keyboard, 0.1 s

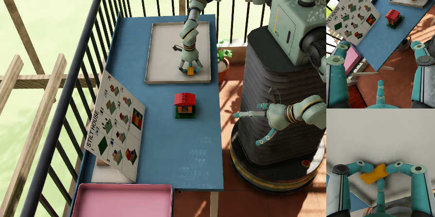R 26 1324 1402, 0 100 0, 89 0 46, 33, tips 0 -26 133, 19 11 131, -21 13 132. L 232 1053 822, -68 64 36, 49 2 87, 142, tips 0 82 147, 71 -41 147, -71 -41 147. Base. Camera 1332, -7 76 65, 100 9 0

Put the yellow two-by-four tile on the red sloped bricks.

R> r14 x15 index 1 1 1 middle -1 0 1
